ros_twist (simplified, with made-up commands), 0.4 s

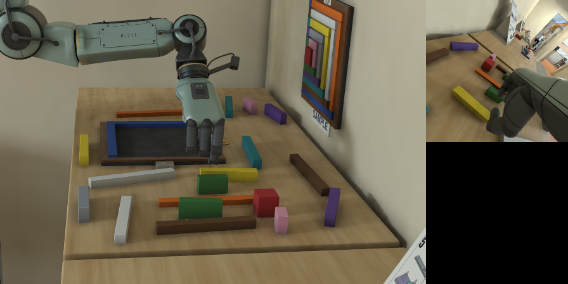R 498 225 45, 0 2 -100, 77 -64 -1, 18, tips 22 31 129, 23 82 130, 8 53 90, -14 48 80. Base. Camera 1295 -821 542, -57 75 -33, 79 61 5

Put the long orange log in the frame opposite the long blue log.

twist: {linear: {x: 0.087, y: -0.057, z: 0.000}, angular: {x: -0.04, y: 0.02, z: 0.01}}
gripper: {position: 0.018}
thumb: {thumb_x: 0.000, thumb_y: 0.000, thumb_z: 0.000}
index: {index_x: 0.000, index_y: 0.000, index_z: 0.000}
middle: {middle_x: 0.000, middle_y: 0.000, middle_z: 0.000}
ring: {ring_x: 0.000, ring_y: 0.000, ring_z: 0.000}
cmd_vel: {linear: {x: 0.000, y: 0.000}, angular: {z: 0.000}}
